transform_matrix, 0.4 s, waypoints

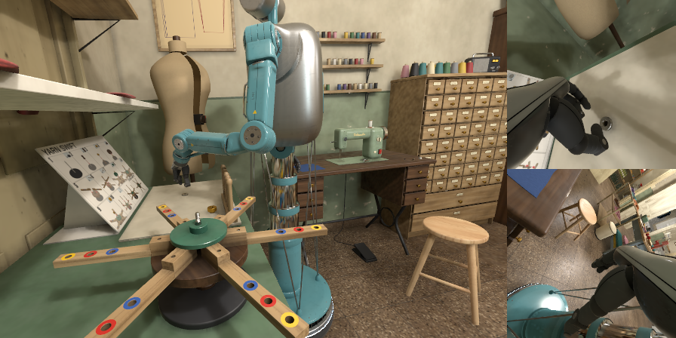R 1 -254 0, 3 28 -96, -100 -4 -4, 96, tips 15 -12 123, 21 106 124, 4 106 125. L 386 206 44, -2 1 -100, -82 58 3, 19, tips 17 -23 106, 17 -71 107, 6 -44 74. Base. Camera -113 1040 329, 23 -95 -24, -97 -22 -5
right matrix: 0.047 -0.999 0.026 0.001 -0.959 -0.037 0.282 -0.254 -0.280 -0.038 -0.959 0.000; gripper: 0.096; thumb: 0.015 -0.012 0.123; index: 0.021 0.106 0.124; middle: 0.004 0.106 0.125
left matrix: -0.576 -0.817 -0.022 0.386 -0.818 0.576 0.013 0.206 0.002 0.026 -1.000 0.044; gripper: 0.019; thumb: 0.017 -0.023 0.106; index: 0.017 -0.071 0.107; middle: 0.006 -0.044 0.074
base: 0.000 0.000 0.000

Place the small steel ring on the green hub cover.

right matrix: 0.047 -0.999 0.026 0.002 -0.959 -0.037 0.282 -0.254 -0.280 -0.038 -0.959 0.000
left matrix: -0.583 -0.812 -0.013 0.385 -0.813 0.583 0.015 0.207 -0.005 0.020 -1.000 0.003; middle: 0.006 -0.044 0.075
